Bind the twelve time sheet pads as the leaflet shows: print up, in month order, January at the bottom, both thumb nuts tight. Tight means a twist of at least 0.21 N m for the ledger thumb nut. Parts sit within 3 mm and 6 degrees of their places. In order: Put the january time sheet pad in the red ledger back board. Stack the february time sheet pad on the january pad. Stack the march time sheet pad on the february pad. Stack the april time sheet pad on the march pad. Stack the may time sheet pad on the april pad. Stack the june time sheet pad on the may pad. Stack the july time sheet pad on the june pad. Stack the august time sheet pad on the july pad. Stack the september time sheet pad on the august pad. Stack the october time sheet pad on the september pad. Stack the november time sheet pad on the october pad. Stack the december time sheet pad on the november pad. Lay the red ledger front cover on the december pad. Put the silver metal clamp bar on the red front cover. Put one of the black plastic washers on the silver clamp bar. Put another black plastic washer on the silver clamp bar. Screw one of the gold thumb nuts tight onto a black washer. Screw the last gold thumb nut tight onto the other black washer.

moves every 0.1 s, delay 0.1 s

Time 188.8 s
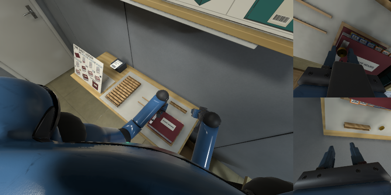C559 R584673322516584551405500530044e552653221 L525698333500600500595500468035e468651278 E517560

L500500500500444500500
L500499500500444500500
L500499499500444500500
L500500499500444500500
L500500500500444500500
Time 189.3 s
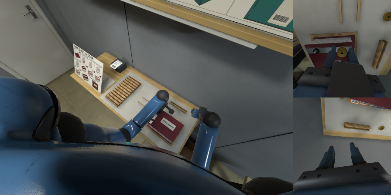C559 R584673322516584551405500530044e552653221 L525697333500600500574500567035e468651278 E517560

L500500500500444500500
L500499500500444500500
L499499500500445500500
L500500500500457500500
L500500500500479500500
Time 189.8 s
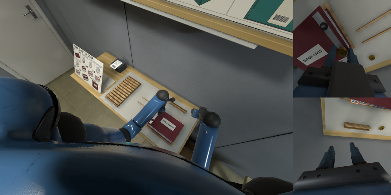C559 R584673322516584551405500530044e552653221 L524697333500600500480500598035e468651278 E517560

hold
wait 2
L500500499500500500465
hold
L500500500
hold
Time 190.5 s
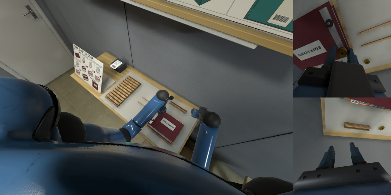C559 R584673322516584551405500530044e552653221 L525697333500600500469500595035e468651278 E517560

hold
hold
hold
hold
L500500499500513500500
L500500499500536500500
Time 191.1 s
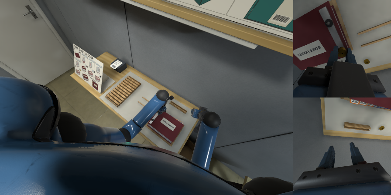C559 R584673322516584551405500530044e552653221 L525697333500600500472500596025e468651278 E517560

L500500499500551499500
L500500499500555499500
L500500499500556500500
L500500499500556500500
L500500499500556500500
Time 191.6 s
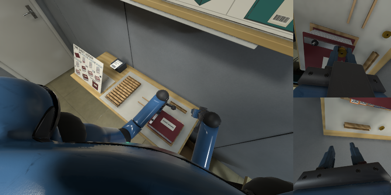C559 R584673322516584551405500530044e552653221 L525698333500600500563500577025e468651278 E517560

L500500499500556500500
L500500499500556500500
L500500499500556500500
L500500499500556500500
L500500499500556500500
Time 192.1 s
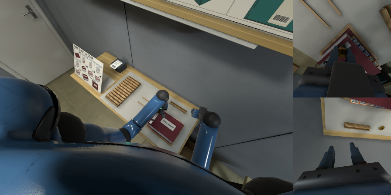C559 R584673322516584551405500530044e552653221 L525698333500600500598500482025e468651278 E517560

L499500499500556500500
L499500499500556500500
L499500499500556500500
L499500499500556500500
L499500499500556500500
